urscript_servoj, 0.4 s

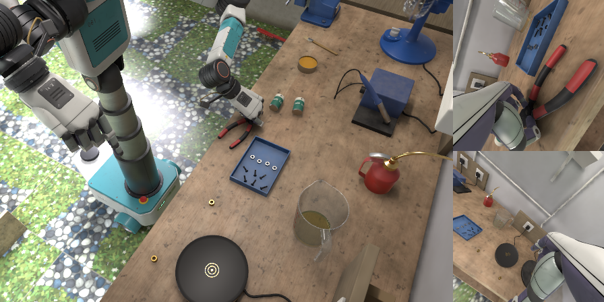R joints 146 82 -106 111 93 -90 29, 420 -387 401, 0 0 -100, 100 0 0, 65, tips 15 -10 122, 16 103 119, 6 37 88, -9 32 80, -19 33 73. L joints 64 34 -87 110 21 -90 59, 515 108 1, 7 40 -91, -98 17 0, 0, tips 20 -34 104, 20 -63 105, 7 -32 69, -8 -29 64, -16 -32 56. Torso joints 461. Camera 807 -607 905, -27 51 -82, 87 48 1
servoj([2.5550, 1.4230, -1.8556, 1.9422, 1.6185, -1.5705, 0.5128]) # right
rq_move(77) # right
set_thumb([0.015, -0.010, 0.122]) # right
set_index([0.016, 0.103, 0.119]) # right
set_middle([0.006, 0.037, 0.088]) # right
set_ring([-0.009, 0.032, 0.080]) # right
set_little([-0.019, 0.033, 0.073]) # right
servoj([1.1129, 0.5910, -1.5100, 1.9119, 0.3653, -1.5714, 1.0335]) # left
rq_move(255) # left
set_thumb([0.020, -0.034, 0.104]) # left
set_index([0.020, -0.063, 0.105]) # left
set_middle([0.007, -0.032, 0.069]) # left
set_ring([-0.008, -0.029, 0.064]) # left
set_little([-0.016, -0.032, 0.056]) # left
set_torso([0.461])

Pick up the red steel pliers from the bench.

servoj([2.5254, 1.4219, -1.8620, 1.9956, 1.5987, -1.5347, 0.5914]) # right
rq_move(119) # right
set_thumb([0.015, 0.002, 0.122]) # right
set_index([0.015, 0.093, 0.121]) # right
set_middle([0.006, 0.036, 0.087]) # right
set_ring([-0.009, 0.031, 0.078]) # right
set_little([-0.018, 0.032, 0.071]) # right
servoj([1.0991, 0.5485, -1.4881, 1.8715, 0.3655, -1.6605, 1.1013]) # left
set_thumb([0.021, -0.038, 0.102]) # left
set_index([0.020, -0.060, 0.103]) # left
set_middle([0.007, -0.032, 0.070]) # left
set_ring([-0.008, -0.029, 0.063]) # left
set_little([-0.016, -0.031, 0.056]) # left
